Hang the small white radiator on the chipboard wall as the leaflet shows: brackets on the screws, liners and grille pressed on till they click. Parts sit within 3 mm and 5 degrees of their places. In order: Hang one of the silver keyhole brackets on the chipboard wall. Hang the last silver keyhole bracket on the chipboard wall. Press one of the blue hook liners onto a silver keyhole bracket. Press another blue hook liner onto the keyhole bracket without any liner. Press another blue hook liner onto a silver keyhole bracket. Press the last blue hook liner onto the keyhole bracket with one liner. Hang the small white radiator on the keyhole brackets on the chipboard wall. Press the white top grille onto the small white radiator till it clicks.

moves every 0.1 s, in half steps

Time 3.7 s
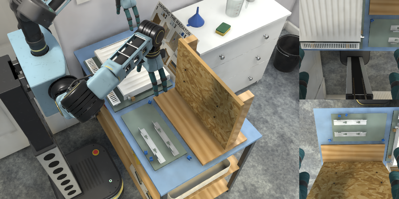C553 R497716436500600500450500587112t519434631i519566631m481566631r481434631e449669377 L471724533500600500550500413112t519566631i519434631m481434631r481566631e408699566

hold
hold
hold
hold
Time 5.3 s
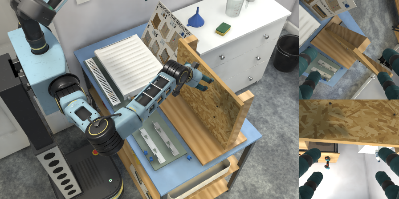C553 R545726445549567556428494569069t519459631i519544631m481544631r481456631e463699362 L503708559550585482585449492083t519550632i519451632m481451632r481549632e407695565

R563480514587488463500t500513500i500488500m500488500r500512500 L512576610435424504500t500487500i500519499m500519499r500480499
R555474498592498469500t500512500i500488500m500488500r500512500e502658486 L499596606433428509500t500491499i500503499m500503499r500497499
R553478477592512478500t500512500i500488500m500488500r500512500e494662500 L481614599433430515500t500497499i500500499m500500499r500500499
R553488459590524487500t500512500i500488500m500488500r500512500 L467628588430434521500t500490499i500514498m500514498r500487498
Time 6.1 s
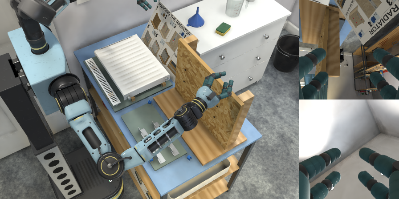C553 R567724436573487568437446557022t519482631i519520631m481520631r481481631e461747362 L496747587555574461558500581062t519539631i519461631m481461631r481539631e396719578

R545604422556560537500t500509498i500487496m500487496r500511496 L403644518428452538500
R536622427546560544500t500503499i500494498m500494498r500506498 L396638506427456539500
R518638441535558550500t500499501i500500501m500500501r500500501 L386632495427458542500
R499648456524552554500 L380624487426460544500
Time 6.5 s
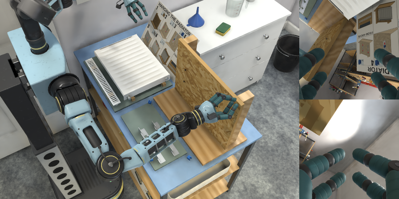C553 R575743424593491536472419552010t519486630i519513629m481513629r481487629e460743360 L480771589553566446529546584064t519540631i519460631m481460631r481540631e383731582

R479654473515544559500 L374616481425462545500
R464656486510536560500 L369608479423462547500
R456658495508532563500t500499500m500501500 L364602475423462550500
R452658500506528562500i500501500 L370594475428464548500
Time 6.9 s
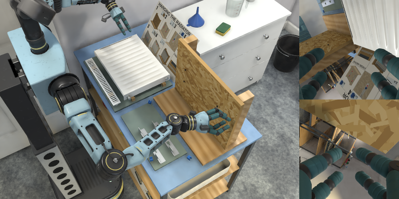C553 R571770420597521514512413547017t519483632i519516631m481516631r481483631e462743361 L458790585551552432493582557064t519540631i519460631m481460631r481540631e368738583

R445650507505524563500 L405564480448476534500
R436640518503520562500
R419624530501512562500 L486508495
R403610542499504561500
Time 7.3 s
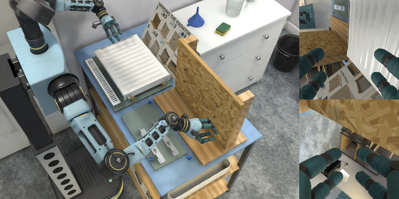C553 R560796422584554503548423542018t519483631i519517631m481517631r481483631e463750365 L446798583552544427475590536064t519540631i519460631m481460631r481540631e362741582

R390596551498498562500
R380588556498494562500e508520518
R376584558498492562500 Le506494503
R376584561499492564500
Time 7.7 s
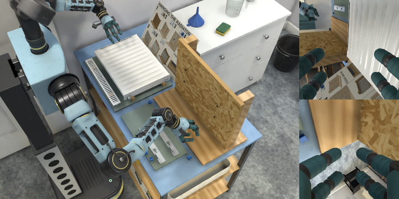C553 R540813431560580503571445544018t519483631i519517631m481517631r481483631e464753368 L446798583552544426475590536064t519540631i519460631m481460631r481540631e362741582

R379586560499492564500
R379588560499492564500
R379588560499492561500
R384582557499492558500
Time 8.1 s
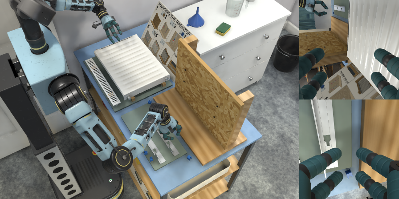C553 R519828442527596505584474548018t519483631i519517631m481517631r481483631e464761375 L447798583552544426475590536064t519540631i519460631m481460631r481540631e363740582

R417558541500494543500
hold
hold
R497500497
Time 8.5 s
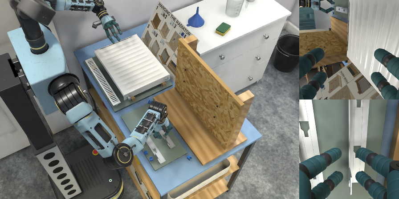C553 R508836447509599505586490550018t519483631i519517631m481517631r481483631e464766380 L446798583552544426475590536064t519540631i519460631m481460631r481540631e362740582

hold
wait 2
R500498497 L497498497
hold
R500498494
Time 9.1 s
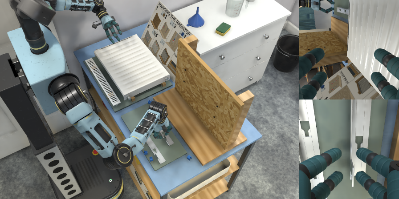C553 R508835447509599505586490550018t519483631i519517631m481517631r481483631e464766380 L446798583551544426475590536064t519540631i519460631m481460631r481540631e362740582

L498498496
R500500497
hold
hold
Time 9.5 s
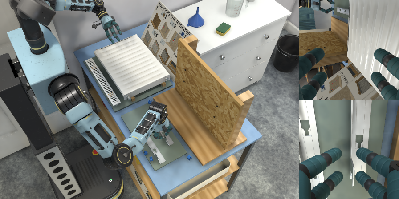C553 R508836447509599505586490550018t519483631i519517631m481517631r481483631e464766380 L446798583551544426475590536064t519540631i519460631m481460631r481540631e362740582

R492486512
R485474529
R473474557
R469488574
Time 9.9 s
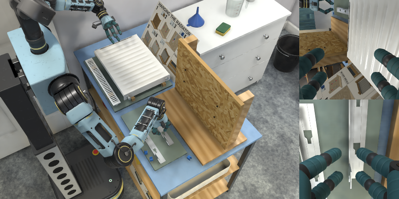C553 R506832453509599505586490550018t519483631i519517631m481517631r481483631e465767382 L446798583551544426475590536064t519540631i519460631m481460631r481540631e362740582

R470510570
R479524551
R489522525
hold
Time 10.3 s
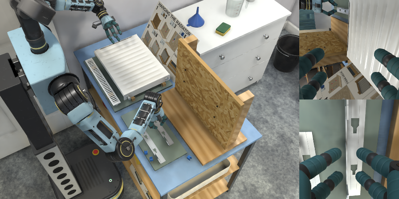C553 R502835462509600505586490550018t519483631i519517631m481517631r481483631e465771390 L446798583551544426475590536064t519540631i519460631m481460631r481540631e362740582

hold
hold
hold
R499520499500502500500
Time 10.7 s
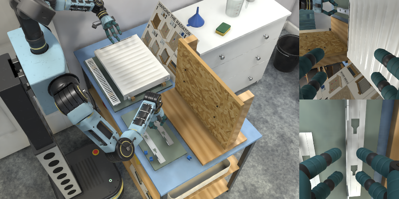C553 R502836461509599505586490550018t519483631i519517631m481517631r481483631e464772390 L446798583551544426475590536064t519540631i519460631m481460631r481540631e362740582

R499538499
R498554496
R498554496503500500500
R498544496
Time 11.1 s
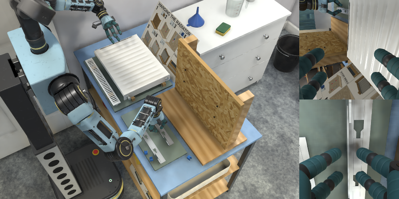C553 R502844461509600505586490549018t519483631i519517631m481517631r481483631e463773392 L446798583551544426475590536064t519540631i519460631m481460631r481540631e362740582

R499532499
R499516499
Rt500505500i500494500m500495500r500505500
hold
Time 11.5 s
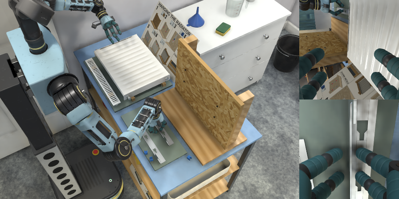C553 R502846461509599505586490549014t518485631i519515631m481515631r481486631e462774392 L446798583552544426475590536064t519540631i519460631m481460631r481540631e362740582

Rm500495500
Rt500505500i500494500m500495500r500504500
Rt500505500i500495500m500495500r500504500
Ri500495500m500495500r500504500
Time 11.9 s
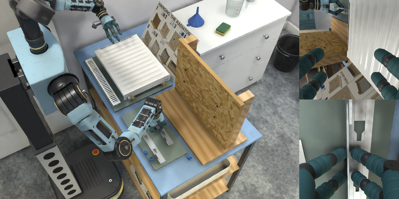C553 R503846461509599506586489549003t518490631i519510631m481510631r481490631e462774392 L446798583552544426475590536064t519540631i519460631m481460631r481540631e362740582

Rt500501500i500495500m500496500r500504500
Rt500499500i500494500m500495500r500499500
R497506497m500495500
R497490497t500511495i500485493m500488494r500515493
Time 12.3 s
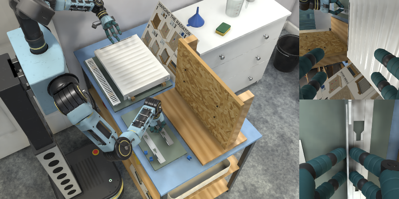C553 R503846462510599506586489549002t518489631i519508632m481507631r481489631e462774392 L446798583552544426475590536064t519540631i519460631m481460631r481540631e362740582

R498468496497500500500t500521489i500473483m500476485r500530483
R505442494498502490500t500527483i500466473m500467474r500538472
R514428494494506476500t500525484m500467474r500535473
R526436491491510457500t500524485r500534474
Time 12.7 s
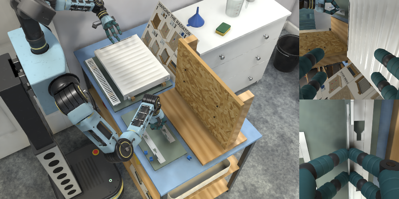C553 R504837461517598504586483548000t518493630i519505631m481506630r481494630e463773390 L446798583551544426475590536064t519540631i519460631m481460631r481540631e362740582

R538450491488512441500
R548462489486510429500t500523486
R553466489485506424500
R555468487484502422500
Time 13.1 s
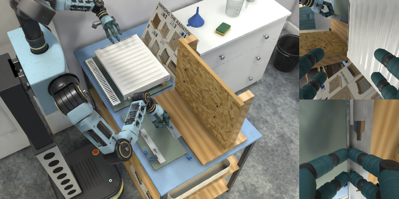C553 R513830459554584494576454546000t518493630i519505631m481506630r481494630e462773389 L446798583551544426475590536064t519540631i519460631m481460631r481540631e362740582

R555468487484496422500e499506507
R555468487483490423500e502502504
R556468486480484423500
R559468485478476426500
